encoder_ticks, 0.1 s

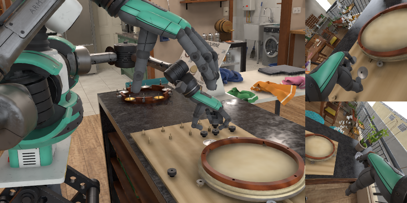R joints 99 104 -41 129 96 -102 41, 302 -394 328, 5 -2 -100, 96 -29 5, 96, tips 15 -12 123, 21 106 124, 4 106 125, -13 107 122, -28 104 102. L joints 93 32 -93 105 56 -66 62, 518 0 54, 0 -1 -100, -95 32 0, 31, tips 16 -15 108, 16 -79 108, 6 -44 74, -10 -41 66, -21 -39 60. Torso joints 278. Base. Camera 193 -840 444, 16 94 -30, 98 -19 -6
3174,3228,1581,3513,3138,892,2512,96,15,-12,123,21,106,124,4,106,125,-13,107,122,-28,104,102,3109,2416,993,3240,2681,1296,2753,31,16,-15,108,16,-79,108,6,-44,74,-10,-41,66,-21,-39,60,278,0,0,2048

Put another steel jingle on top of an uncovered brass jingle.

3174,3228,1581,3513,3138,892,2512,96,15,-12,123,21,106,124,4,106,125,-13,107,122,-28,104,102,3083,2416,981,3238,2648,1312,2765,31,16,-16,108,16,-79,108,6,-44,74,-10,-41,66,-22,-39,59,278,0,0,2048
